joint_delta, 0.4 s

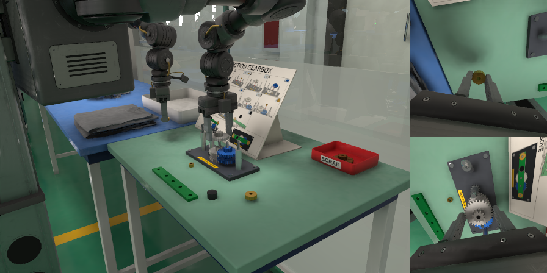R joints 91 4 -113 102 -67 -4 -78, 446 -44 893, 0 0 -100, 100 -9 0, 62. L joints 92 34 -116 120 -67 -11 145, 422 234 893, 0 0 -100, -49 -87 0, 28. Torso joints 791. Base. Camera -143 -775 1220, 56 76 -33, 80 -60 -5

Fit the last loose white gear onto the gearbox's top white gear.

R496500497498503495498490 L500500500500500500500472 B500500500
